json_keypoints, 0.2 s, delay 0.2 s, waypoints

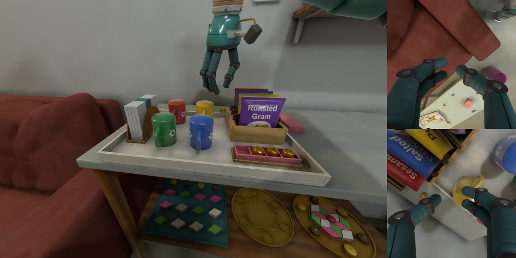R 519 -215 133, 19 -11 -98, -32 93 -17, 31, tips 0 -25 146, 12 24 147, -12 24 147. L 419 401 206, 1 0 -100, -97 -24 -1, 13, tips 0 16 146, 12 -14 147, -12 -14 147. Base. Head -18 28. Camera 187 -28 194, 84 -27 -47, -31 -95 0
{"right": {"points": [496.4, -201.9, 250.5, 526.9, -239.3, 137.7, 510.6, -191.2, 129.1], "thumb": [0.0, -24.7, 145.6], "index": [11.5, 24.0, 146.8], "middle": [-11.5, 23.6, 146.8]}, "left": {"points": [417.9, 400.2, 325.9, 403.3, 396.7, 205.7, 435.0, 404.6, 206.1], "thumb": [0.0, 15.6, 145.6], "index": [11.5, -14.3, 147.0], "middle": [-11.5, -14.1, 146.6]}, "base": [0.0, 0.0, 0.000], "head": [-0.316, 0.489]}

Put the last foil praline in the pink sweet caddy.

{"right": {"points": [514.7, -206.8, 250.2, 541.9, -246.5, 137.3, 533.6, -196.3, 129.4], "thumb": [0.0, -24.8, 145.6], "index": [11.5, 24.2, 146.7], "middle": [-11.5, 23.7, 146.8]}, "left": {"points": [418.2, 400.6, 326.5, 403.9, 397.2, 206.3, 435.2, 404.9, 206.7], "thumb": [0.0, 15.7, 145.6], "index": [11.5, -14.4, 147.0], "middle": [-11.5, -14.2, 146.5]}, "base": [-0.3, -0.1, 0.000]}
